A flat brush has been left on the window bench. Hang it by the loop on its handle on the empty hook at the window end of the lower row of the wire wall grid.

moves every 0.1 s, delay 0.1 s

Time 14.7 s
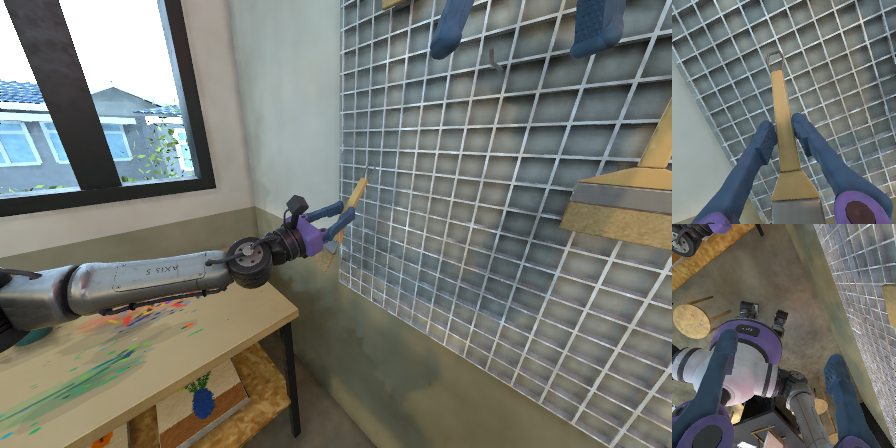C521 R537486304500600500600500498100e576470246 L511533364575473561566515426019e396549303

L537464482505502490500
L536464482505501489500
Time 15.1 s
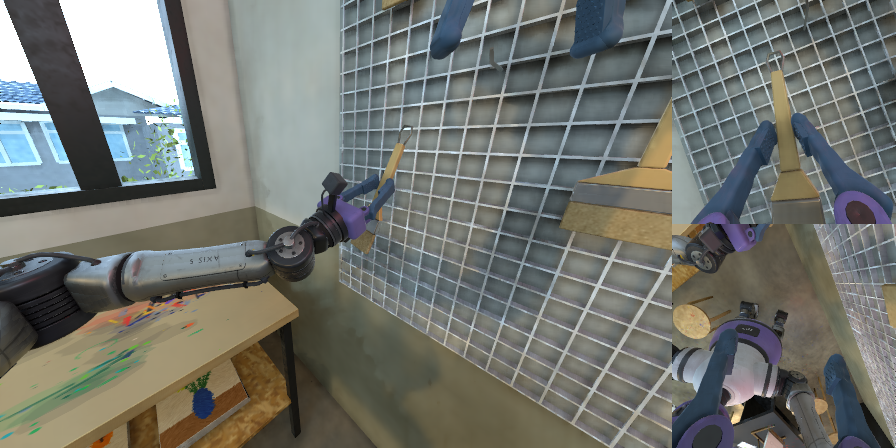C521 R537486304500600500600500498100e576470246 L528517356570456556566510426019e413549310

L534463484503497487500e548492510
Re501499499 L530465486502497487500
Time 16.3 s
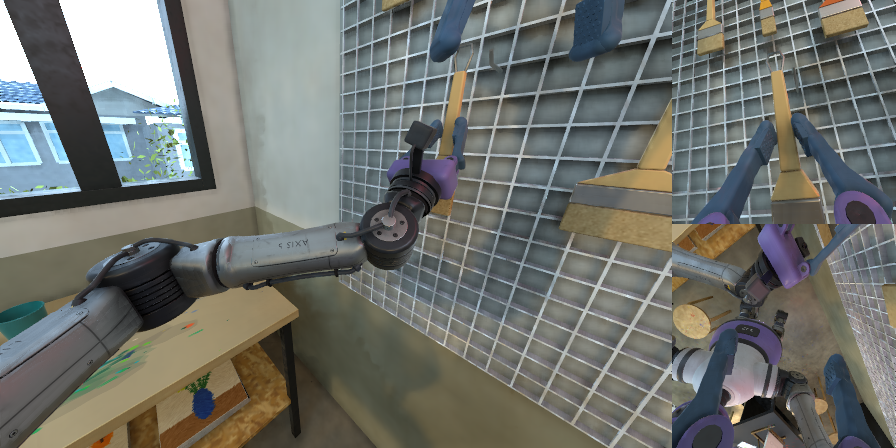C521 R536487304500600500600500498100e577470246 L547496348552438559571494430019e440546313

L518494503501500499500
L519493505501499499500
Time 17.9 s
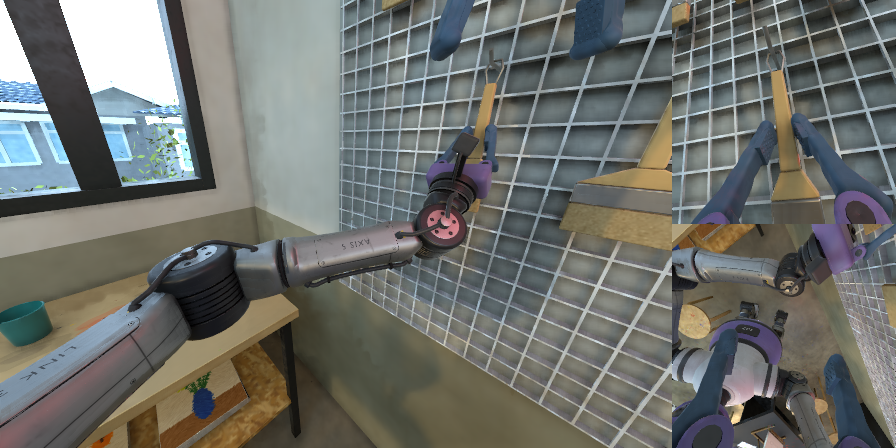C521 R537486304500600500600500498100e576470246 L564499358551437558572495431019e458546310

L499500501
L499500501501500500536
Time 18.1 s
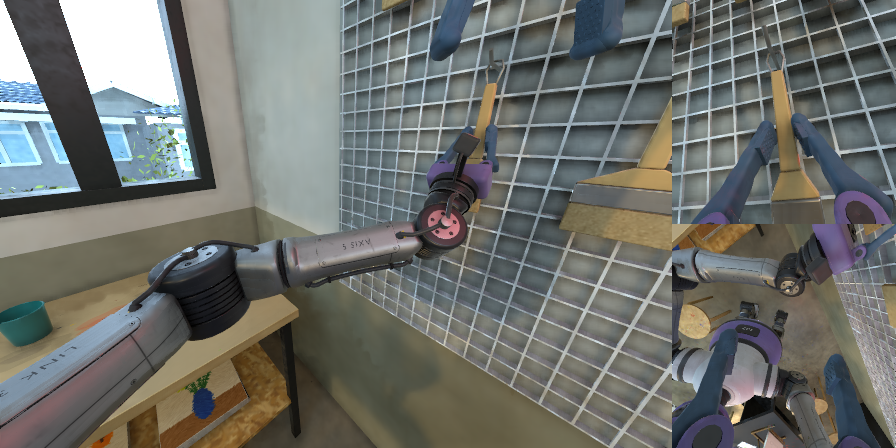C521 R537486304500600500600500498100e576470246 L564499358551437558572495431019e458546310

hold
hold
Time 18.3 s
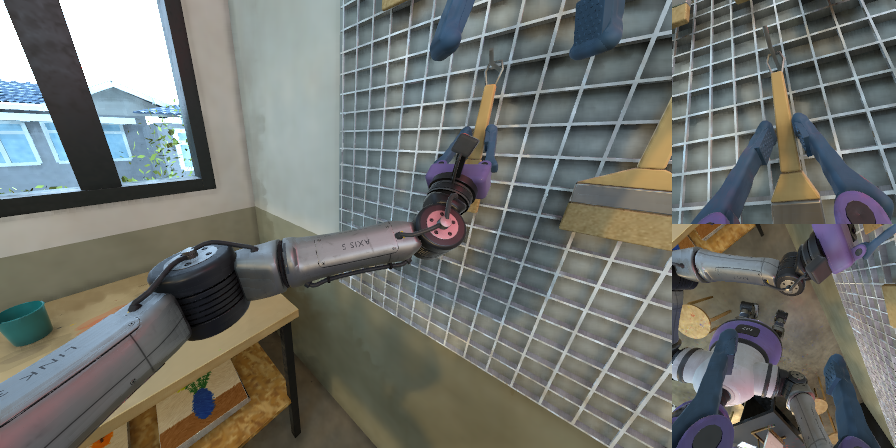C521 R536486304500600500600500498100e576470246 L564499358551436558572495431041e458546310

hold
L500500499
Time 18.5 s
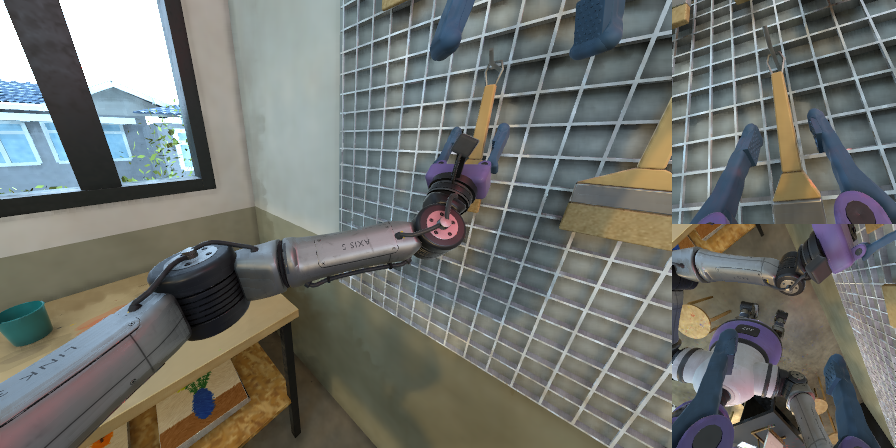C521 R537486304500600500600500498100e576470246 L564499358551436558572495431055e458546310

L498500497
L494500495
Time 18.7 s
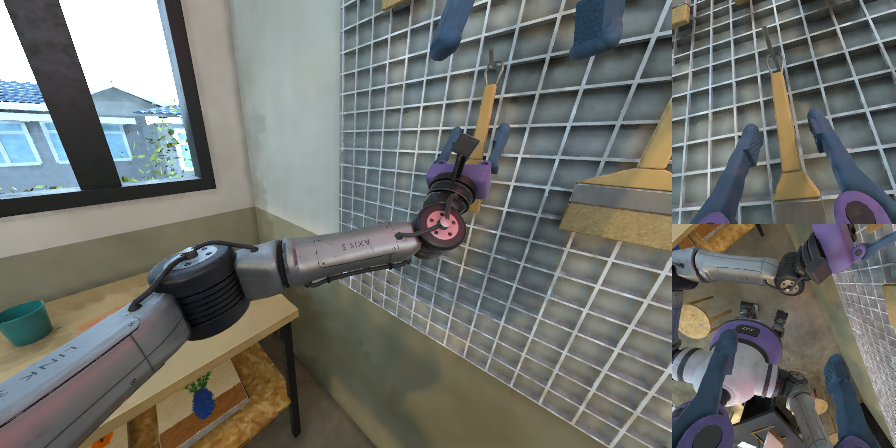C521 R537486304500600500600500498100e576470246 L564499357551436558572495431055e458546310

L488500489
L483500484
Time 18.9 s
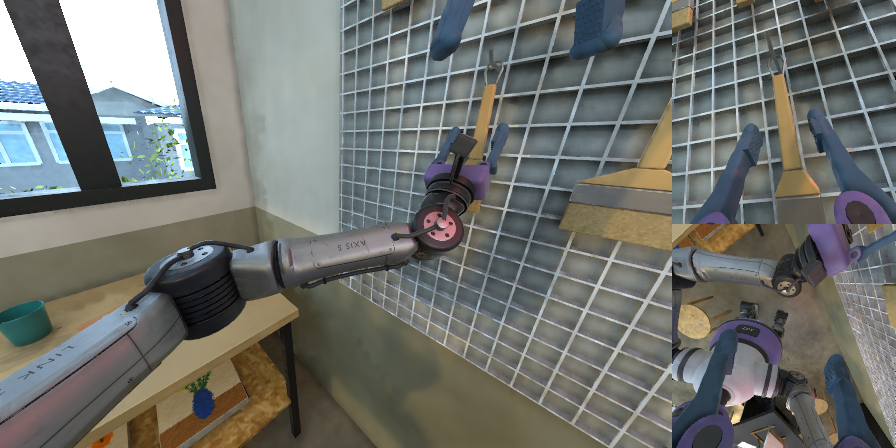C521 R537486304500600500600500498100e576470246 L561499355551436558572495431055e455547311

L478500479
L474500475
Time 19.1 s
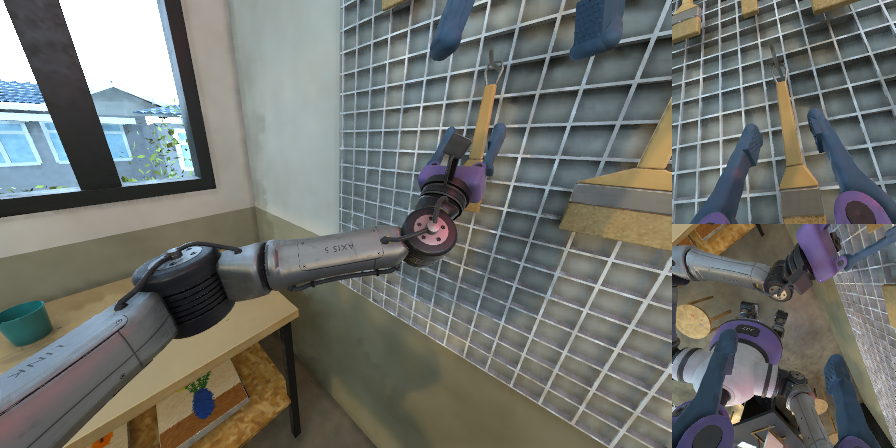C521 R537486304500600500600500498100e576470246 L556499350551437558572495431055e449548312

L473500474
L474499476
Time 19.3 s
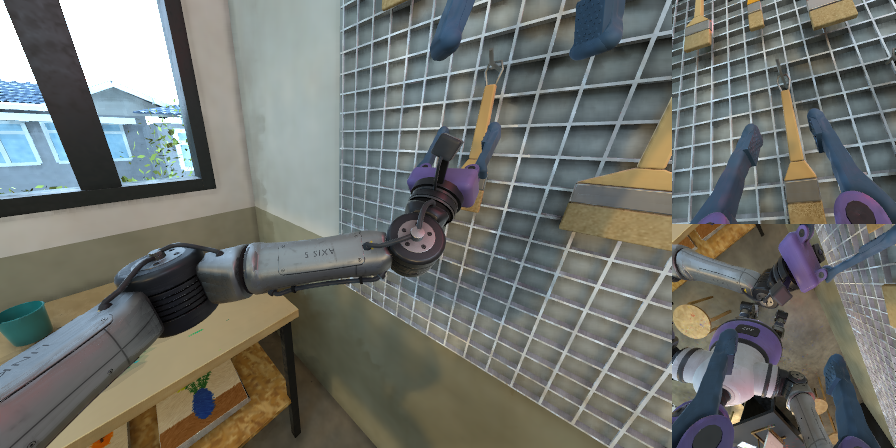C521 R537486304500600500600500498100e577470246 L550499344551437558572495431055e443548313

L481499482e483497501
L488500488
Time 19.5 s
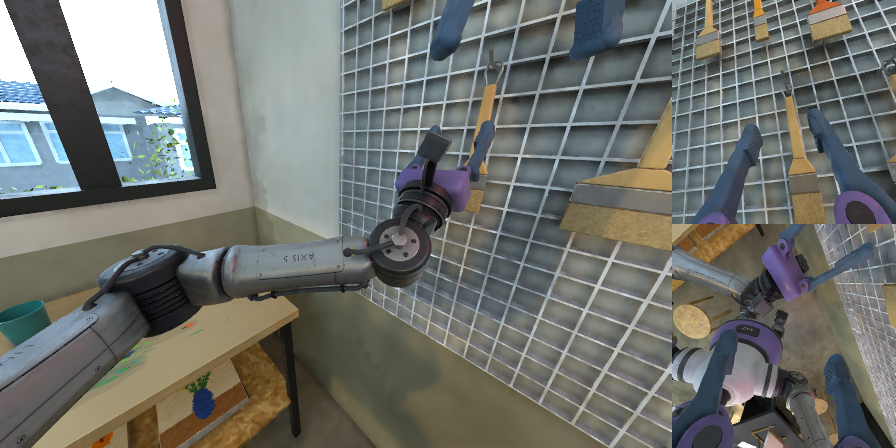C521 R537486304500600500600500498100e577470246 L546499340551437558572495431055e439548313

L495500494
R500500500
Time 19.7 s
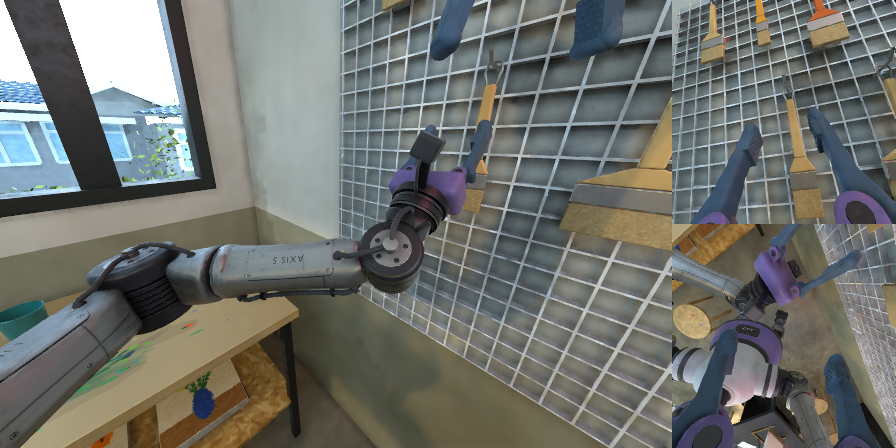C521 R537486304500600500600500498100e576470246 L544499339551437558572495431055e437548313

hold
hold
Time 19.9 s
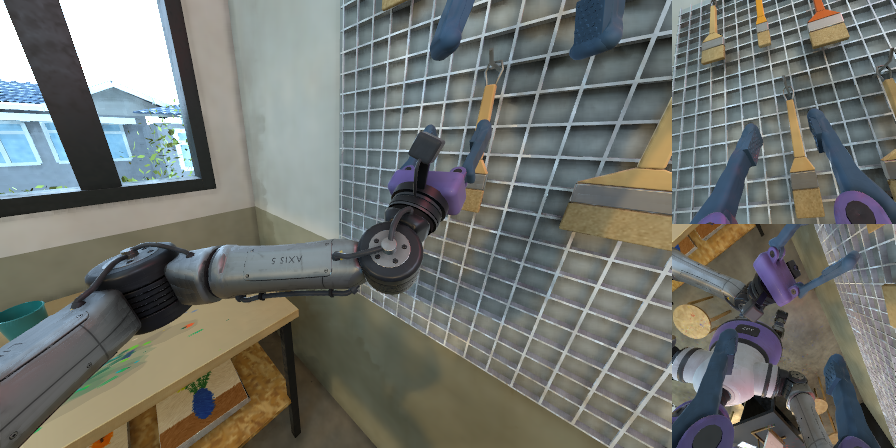C521 R536486304500600500600500498100e576470246 L544499339551436558572495431055e437548313

hold
hold
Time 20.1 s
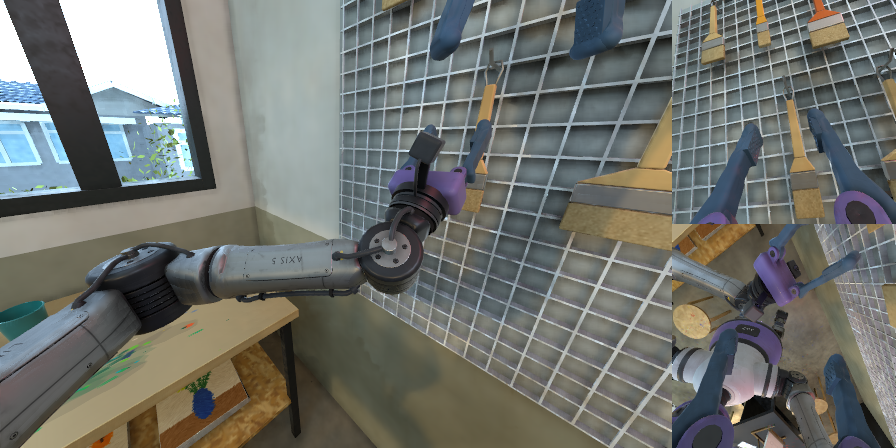C521 R536486304500600500600500498100e576470246 L544499339551436558572495431055e437548313

hold
hold
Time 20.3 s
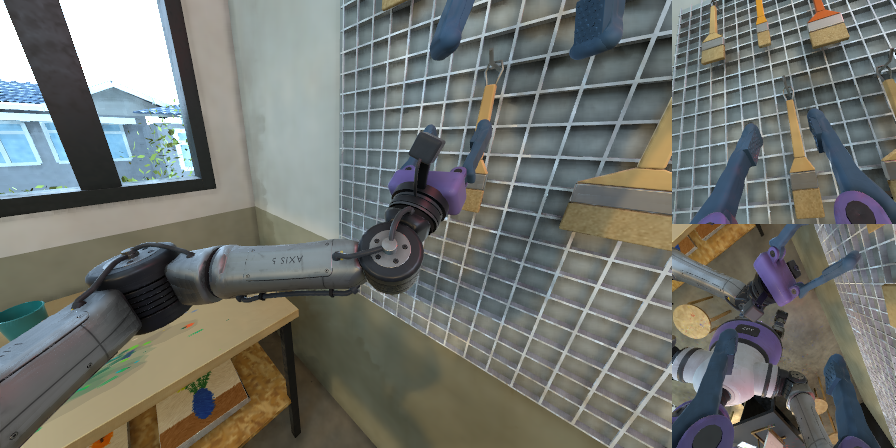C521 R536486304500600500600500498100e576470246 L544499339551436558572495431055e437548313

hold
hold
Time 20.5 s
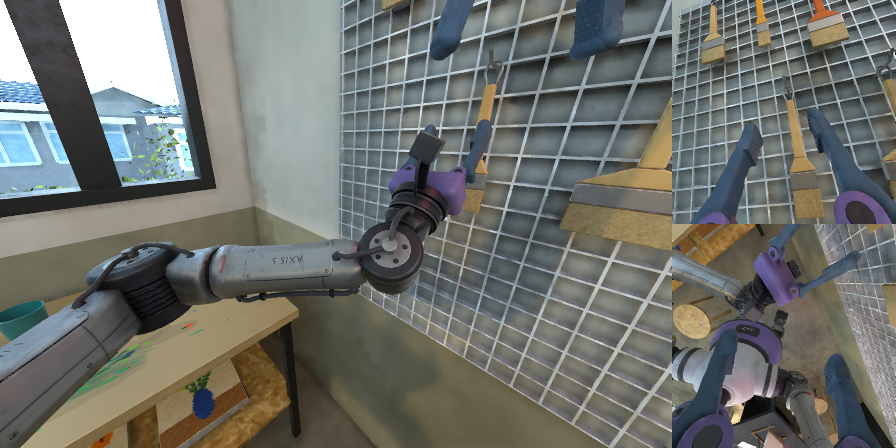C521 R536486304500600500600500498100e576470246 L544499339551436558572495431055e437548313

done
